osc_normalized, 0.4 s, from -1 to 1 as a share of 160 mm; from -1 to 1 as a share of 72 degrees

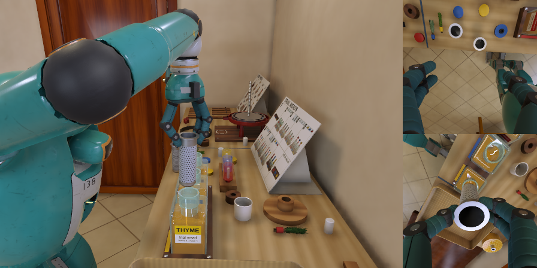R 407 -87 318, 1 0 -100, 80 60 1, 29, tips 0 -23 144, 12 21 146, -12 25 146. L 308 410 334, 0 0 -100, 0 -100 0, 101, tips 0 60 146, 12 -58 147, -12 -58 147. Base. Camera 458 -685 544, -3 94 -34, 100 3 0

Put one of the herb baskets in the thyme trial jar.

[-0.001, 0.005, -0.042, 0.000, 0.000, 0.000, 0.77, 0.000, -0.058, 0.040, 0.000, 0.041, 0.019, 0.000, 0.043, 0.022, 0.000, 0.000, 0.000, 0.000, 0.000, 0.000, -0.62, 0.000, 0.000, 0.000, 0.000, 0.000, 0.000, 0.000, 0.000, 0.000, 0.000, 0.000, 0.000]
